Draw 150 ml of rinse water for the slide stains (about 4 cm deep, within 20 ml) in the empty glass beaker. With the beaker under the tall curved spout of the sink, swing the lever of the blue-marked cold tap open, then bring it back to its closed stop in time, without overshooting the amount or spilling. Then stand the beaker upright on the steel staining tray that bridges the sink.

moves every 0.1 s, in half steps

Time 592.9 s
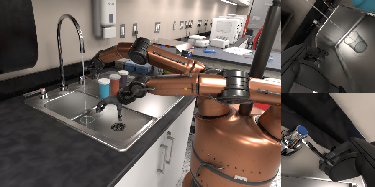C524 R428609548490598517454480587000t513536602i518543604m505539603r490543601e502545472 L473605432484598508588518456081t513510603i518411604m503411605r489410602e575553395

hold
Rr501492496
hold
hold
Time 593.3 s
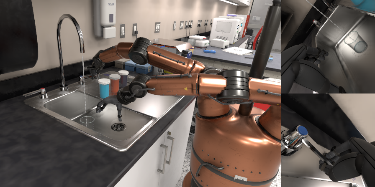C524 R428609548490598517454480587000t513536602i518542604m505538603r489543601e502545472 L473605432484598508588518456081t513510603i518411604m503411605r489410602e575553395

hold
hold
hold
hold
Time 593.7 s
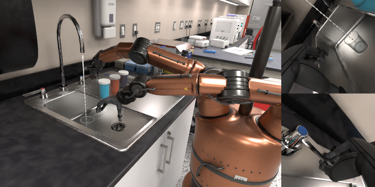C524 R428609548490598517454480587000t513536602i518542604m505538603r489543601e502545472 L473605432484598508588518456081t513510603i518411604m503411605r489410602e575553395

hold
Rm500493496r502491495
hold
hold
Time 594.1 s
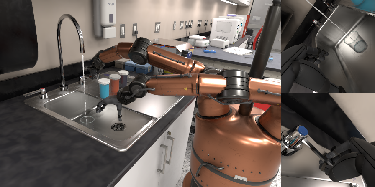C524 R428609548490598517454480587000t512536602i518542604m503538603r489543600e502545472 L473605432484598508588518456081t513510603i518411604m503411605r489410602e575553395

Rm501494497r502492496
hold
hold
hold
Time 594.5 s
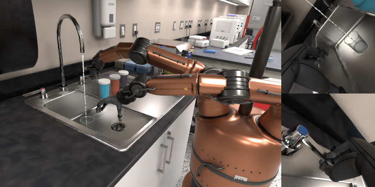C524 R428609548490598517454480587000t512536601i518542604m503539603r491543600e502545472 L473605432484598508588518456081t513510603i518411604m503411605r489410602e575553395

hold
hold
hold
hold
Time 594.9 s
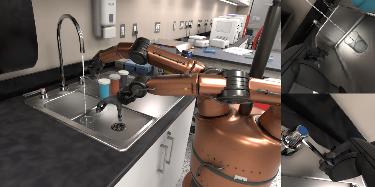C524 R428609548490598517454480587000t512536601i518542604m503539603r491543600e502545472 L473605432484598508588518456081t513510603i518411604m503411605r489410602e575553395

hold
hold
Rt507530481r500493496
hold
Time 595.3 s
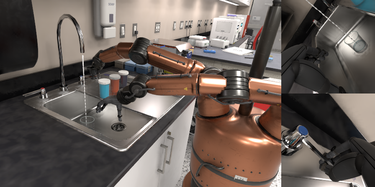C524 R428609548490598517454480587000t512536601i518542604m503539603r490543600e502545472 L473605432484598508588518456081t513510603i518411604m503411605r489410602e575553395

hold
hold
hold
hold
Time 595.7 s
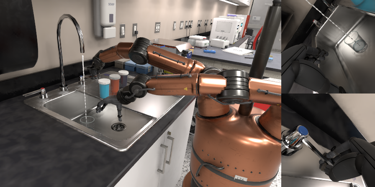C524 R428609548490598517454480587000t512536601i518542604m503539603r490543600e502545472 L473605432484598508588518456081t513510603i518411604m503411605r489410602e575553395

Rt508531481m501493496
hold
hold
Rm499492496
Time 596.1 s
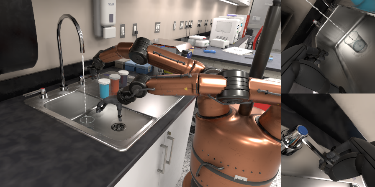C524 R428609548490598517454480587000t514536602i518543604m506539603r490543600e502545472 L473605432484598508588518456081t513510603i518411604m503411605r489410602e575553395

hold
hold
hold
hold
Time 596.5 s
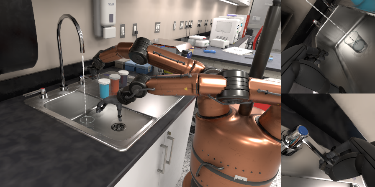C524 R428609548490598517454480587000t513536602i518543604m504538604r490543600e502545472 L473605432484598508588518456081t513510603i518411604m503411605r489410602e575553395

hold
hold
hold
hold
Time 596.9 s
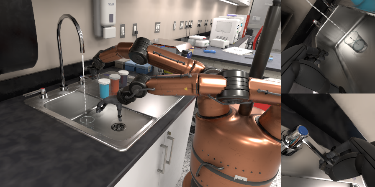C524 R428609548490598517454480587000t513536602i518543604m504538604r490543600e502545472 L473605432484598508588518456081t513510603i518411604m503411605r489410602e575553395

hold
hold
hold
hold
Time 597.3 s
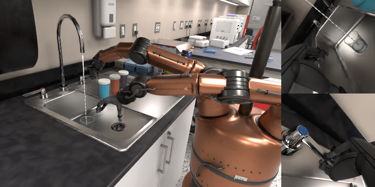C524 R428609548490598517454480587000t513536602i518543604m504538604r490543600e502545472 L473605432484598508588518456081t513510603i518411604m503411605r489410602e575553395

hold
hold
hold
hold
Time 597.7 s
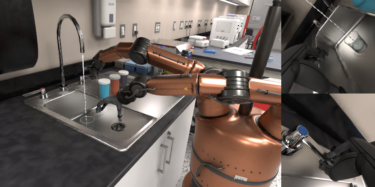C524 R428609548490598517454480587000t513536602i518543604m504538604r490543600e502545472 L473605432484598508588518456081t513510603i518411604m503411605r489410602e575553395

Rm500491495r501493496
hold
hold
hold
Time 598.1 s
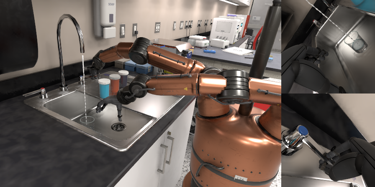C524 R428609548490598517454480587000t513536602i518543604m504538604r490542600e502545472 L473605432484598508588518456081t513510603i518411604m503411605r489410602e575553395

hold
hold
hold
R500484493503500499500
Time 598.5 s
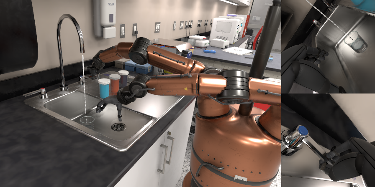C524 R428609548490598517454480587000t513536602i518543604m504538604r490542600e502545472 L473605432484598508588518456081t513510603i518411604m503411605r489410602e575553395

R496486500506488501500
R491486507507474504500
R487484513508468507500
R483486518509466508500
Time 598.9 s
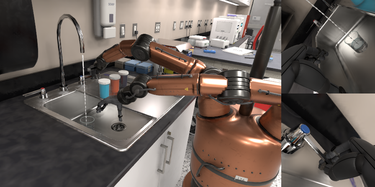C524 R427609550484597519440475576000t514536602i518542604m504536603r491540598e504542476 L474605431484598508588518456081t513510603i518411604m503411605r489410602e575553395

R481486517509466508500m500494496
R482486515509466508500
R482486515508466507500
R479486516507466509500r500497498
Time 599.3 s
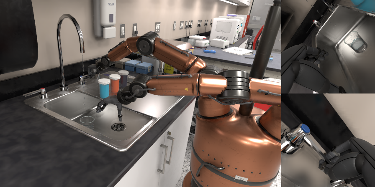C524 R424609553475595519425469558000t514536602i518542604m504536603r491540598e511539490 L474605431484598508588518456081t513510603i518411604m503411605r489410602e575553395

R477486515508474510500
R478484513508484510500
R483484509507492509500
R486484508505498508500t506534477i498479488m500493495r500500501
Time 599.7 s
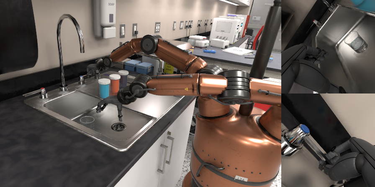C524 R421609554468593519421462548000t513536602i518541604m504536603r490540599e515541500 L474605431484598508588518456081t513510603i518411604m503411605r489410602e575553395

hold
hold
Rr500499500
R490480506
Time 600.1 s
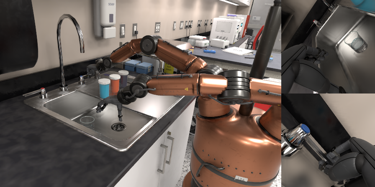C524 R421610555467592520421461548000t513536602i518540604m504534602r490540600e515542500 L474605431484598508588518456081t513510603i518411604m503411605r489410602e575553395

Rt504527484i498485491m500496497
R495478504500500500500t501510496i499495498m500499499r500501500
R499476502498500499500t500499500i500501500m500501500r500502500
R500478500t500498500i500504500m500504500r500504500
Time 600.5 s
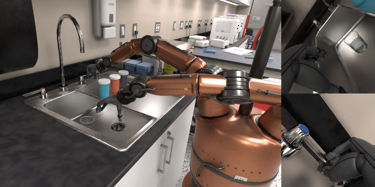C524 R420609555467592520421462548000t513532603i517541604m504534601r490540600e515542500 L473605432484598508588518456081t513510603i518411604m503411605r489410602e575553395

Rt500498499i500506500m500506500r500506501
Rt499485500i500519501m501524503r500516502
R500494500499500497500t500483500i500518502m500524504r500515502
Rt500482500i500514501
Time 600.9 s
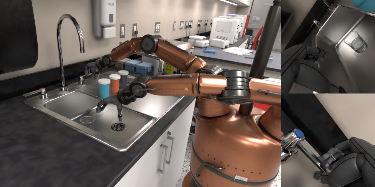C524 R420607555467592520421462548030t513515604i518559605m505557605r490556602e515541500 L474605431484598508588518456081t513510603i518411604m503411605r489410602e575553395

R503502499t500494501m499509501r500509501
Rt500502501i500503500
R503498499t500500501i500508500m499508500r500511500 L501496498
R508480495t500486500i500519500m500519500r500517501 L505484487498496496500
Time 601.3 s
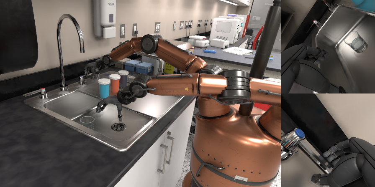C524 R420607555468593519421463548043t513511605i518567605m504567605r490567602e515541500 L474605431485598508588517457081t513510603i518411604m503411605r489410602e575553395

R514460488t500497500i500506500m500505500r500506500 L513470470497492494500
R525438478t500489500i500511500m500511500r500512499 L521452452497486489500
R533428464498498499500i500507500m500507500 L527440439496482486500
R543430447498498496500t500485498i500512499m500515499r500515499 L532434431495478485500
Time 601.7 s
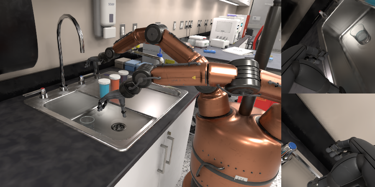C524 R426594549468593519420463548070t513498605i518581606m504581606r490581602e520528496 L479594420492600504594509466081t513510603i518411604m503411605r489410602e578544392

R550438432497498494500i500509499r500510500 L539434426495476485500
R552444424497498494500i500507499m500507500r500507500 L547440421495472488500
R550448423497496494500 L554450420496468491500
R545456424497496494500 L556464429499466495500
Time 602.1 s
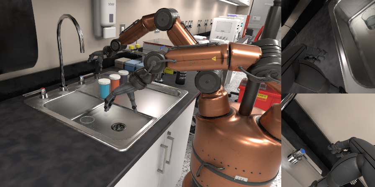C524 R435583534471594517418467547081t513490603i518589604m503590605r490590602e529510485 L488584405499600500599501484081t513510603i518411604m503411605r489410602e587529385

R539462426497498494500 L555474435499468497500
R529472431496498495500 L549482445498472499500
R520482440498496496500 L541486454500476500500
R514492445 L536488463500480500500e534468490
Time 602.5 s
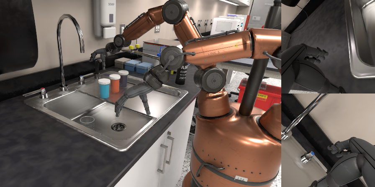C524 R443577518474596514416471546081t513489603i518588605m503590606r490590602e535502474 L499579392500600500600500508081t513510603i518411604m503411605r489410602e597517382

R511492446499498497500 L533488464500480500500e530472492
R509494438498496496500 L537488461500478500500e533470499
R505500433 L542488457500476500500
R502502429498496499500 L545486455498476499500
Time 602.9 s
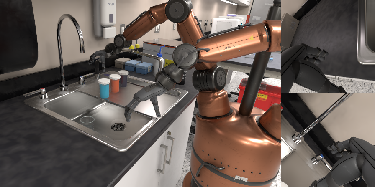C524 R444577505476596512415473544081t513489603i518588605m503590606r490590602e537499464 L507577383500600500597500524081t513510603i518411604m503411605r489410602e604511381

R502502415499494497500 L549484448498472499500
R505504401499494497500 L556484440500468500500
R503508393499494497500 L551484444500472500500
R500516393498494496500 L539488458500478500500
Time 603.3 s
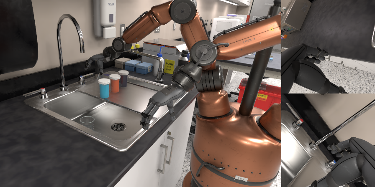C524 R445578484477597511412475541081t513489603i518588605m503590606r490590602e538498450 L518574372500600500590500544081t513510603i518411604m503411605r489410602e613504382

R496542409495494492500 L520494477500486500500
R491568429494496490500 L507498492
R484588456493498489500
R482598475491498488500
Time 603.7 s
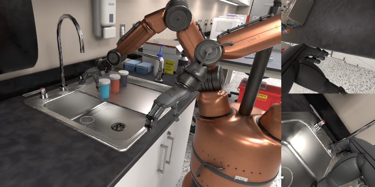C524 R443594471484599506410483540081t513489603i518588605m503590606r490590602e532504441 L520574370500600500588500548081t513510603i518411604m503411605r489410602e615502383

R480602491491498488500
R480602498492498486500
R482598499492500486500
R482592499493500489500
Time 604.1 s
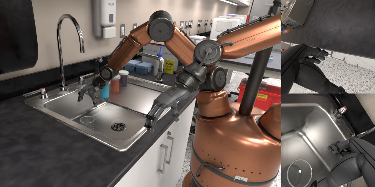C524 R439616470494600500408495540081t513489603i518588605m503590606r490590602e519515446 L520574370500600500588500547081t513510603i518411604m503411605r489410602e615502383

R487574499493500491500
R491554499494500494500
R496530500
hold
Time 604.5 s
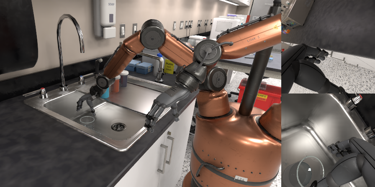C524 R437626470498600497408499540081t513489603i518588605m503590606r490590602e512523449 L520574370500600500588500547081t513510603i518411604m503411605r489410602e615502383

R501500498
hold
hold
hold
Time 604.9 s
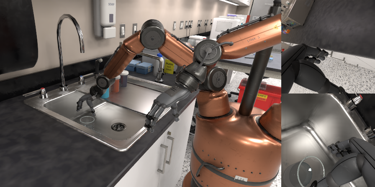C524 R437626469498600497408499540081t513489603i518588605m503590606r490590602e512523449 L520574370500600500588500547081t513510603i518411604m503411605r489410602e615502383

R502518504501500498500
R504538505
R504552505
R502558504
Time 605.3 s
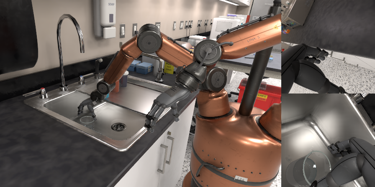C524 R438634470499600497408500540081t513489603i518588605m503590606r490590602e509527450 L520574370500600500588500547081t513510603i518411604m503411605r489410602e615502383

R501552503
R500540500
R501522498
hold
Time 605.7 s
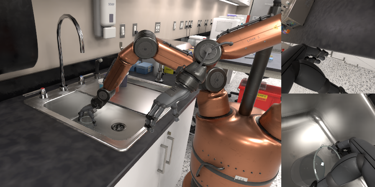C524 R438642470499600497408500540081t513489603i518588605m503590606r490590602e506534451 L520574370500600500588500547081t513510603i518411604m503411605r489410602e615502383

R502500501
Rt500505502i500495501m500494500r500494500
Rt500512502i500498501m500488500r500488500
Rt500511501i500501500m500489500r500488500
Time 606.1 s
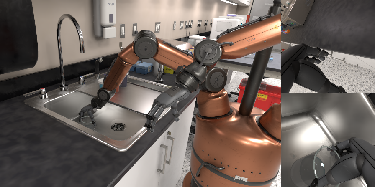C524 R438642470499600497408500540079t512492603i518586605m504582606r490581602e506534451 L520574370500600500588500547081t513510603i518411604m503411605r489410602e615502383

Rt501500500m500489500r500488500
Rt501504502i500497501m500499500r500499500
Rt499515504i500490503m500496500
Rt499527504i499486503m500495500r500503500
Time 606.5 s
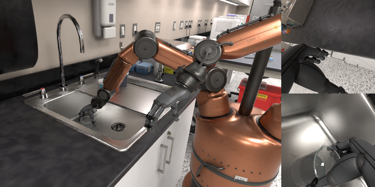C524 R438642470499600497408500540074t513496605i518584606m503580606r490579602e506534451 L520574370500600500588500547081t513510603i518411604m503411605r489410602e615502383

Rt499526502i499486502m500492499r500499500
Rt500524501i499485502m501490499r500496500
Rm501488499
Rr500495500
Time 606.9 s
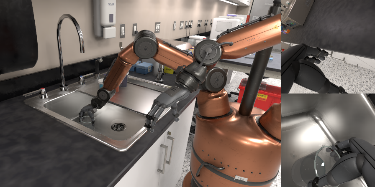C524 R438642470499600497408500540067t512501606i518581606m503580605r489578602e506534451 L520574370500600500588500547081t513510603i518411604m503411605r489410602e615502383

hold
hold
R501478498
R504454498
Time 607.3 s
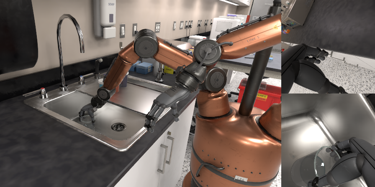C524 R438639470499600497408500540067t513501606i518580606m503580605r489578602e506533451 L520574370500600500588500547081t513510603i518411604m503411605r489410602e615502383

R506426494
R510406492 L503498499
R514394488500498500500t499520501i500489502
R521392484
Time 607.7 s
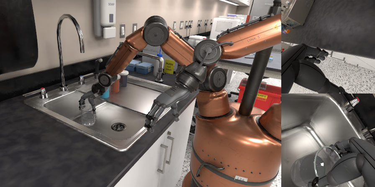C524 R441620468498600497408500539068t513500606i518581607m503580605r489578602e514520448 L520574370500600500588500547081t513510603i518411604m503411605r489410602e615502382

R529396478501494498500
R537400473503490499500
R546404469503488499500t499521501r501498500
R552408468503488499500
